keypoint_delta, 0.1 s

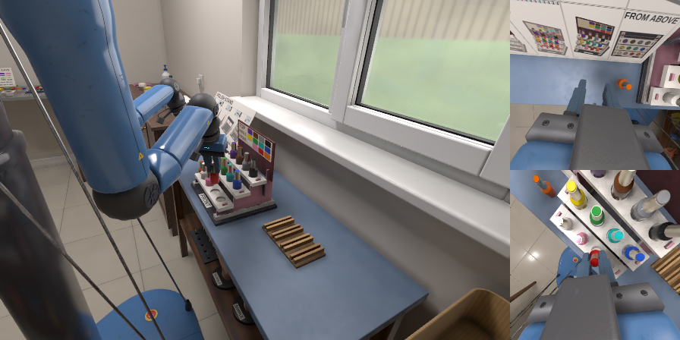R -119 384 745, 4 94 33, 99 0 -13, 17. L -244 402 1038, 32 94 13, 37 0 -93, 34. Base. Camera 535, 2 46 89, 100 -3 0

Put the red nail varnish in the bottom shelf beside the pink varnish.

R499518501518500497483500502 L500500500 B500500500
